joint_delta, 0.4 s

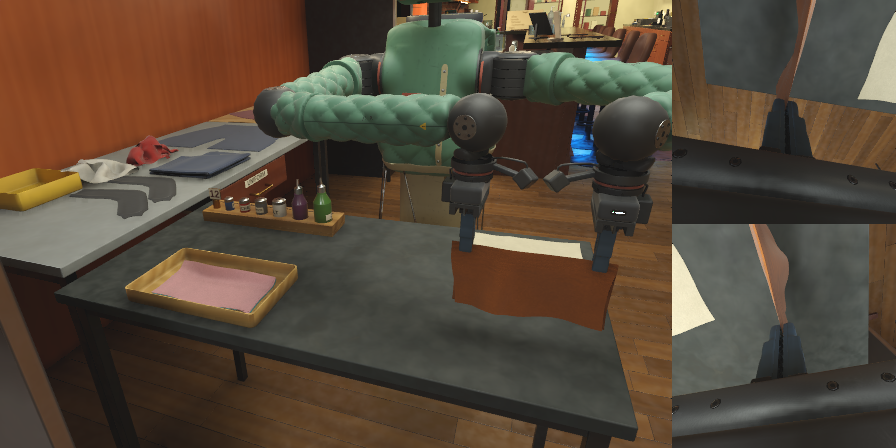R joints 88 5 -85 75 86 -94 -16, 830 204 168, 0 -1 -100, 100 -7 0, 2. L joints 89 56 -87 92 89 -92 -57, 841 408 168, 0 0 -100, -100 6 0, 2. Torso joints 556. Base. Camera 1554 258 525, -85 -34 -41, -36 93 -5

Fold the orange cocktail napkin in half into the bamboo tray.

R505554504547487497488498 L506464505512492506547498 B500500500
